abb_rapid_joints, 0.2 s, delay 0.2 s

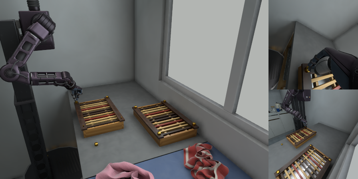R joints -48 14 11 128 48 -57 -57, 179 -174 93, 0 0 -100, 71 71 0, 0, tips 13 33 105, 20 42 105, 5 43 106, -8 33 55, -18 33 50. Torso joints 850. Base. Camera -52 -1330 614, 47 80 -38, 86 -51 -1
MoveAbsJ [-47.9,13.8,10.9,127.5,47.9,-57.1,-56.6], vmax, fine, tool0;
g_MoveTo 0.0;
Set_thumb [12.9,33.3,104.8];
Set_index [19.8,42.2,105.2];
Set_middle [5.2,43.2,105.6];
Set_ring [-8.2,33.4,55.3];
Set_little [-18.2,33.0,50.3];
Set_torso [849.5];
Set_base [0.0,0.0,0.0];

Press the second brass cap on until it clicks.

MoveAbsJ [-47.7,14.2,10.9,126.7,48.9,-56.7,-57.0], vmax, fine, tool0;
g_MoveTo 0.5;
Set_thumb [13.8,49.1,98.3];
Set_index [17.8,34.3,102.3];
Set_middle [4.2,35.8,101.8];
Set_ring [-8.2,33.4,52.2];
Set_little [-17.2,33.0,48.3];
